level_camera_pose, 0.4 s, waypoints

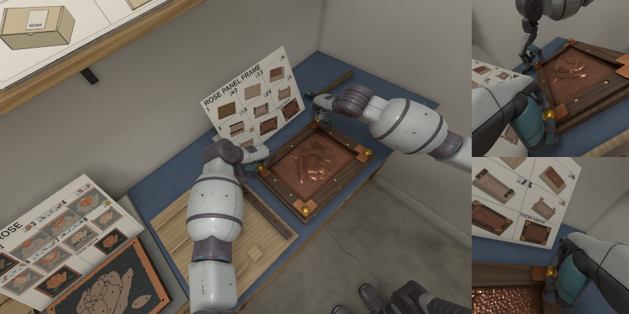R 230 761 623, -2 100 3, -20 -4 98, 10, tips 24 36 133, 26 78 135, 9 56 78. L -30 761 417, 3 100 4, -77 5 -63, 9, tips 25 -37 133, 27 -78 135, 9 -55 79. Base. Camera 1607, -14 84 53, 99 16 0
R558690406498600503480496598010t500500500i500500500m500500500 L492690354503600504423505437009t500500500i500500500m500500500 B500500500

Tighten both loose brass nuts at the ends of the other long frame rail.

R558690405502600504559496581000t501506498i501496499 L493690355505600499401505515000t500494498i501506498
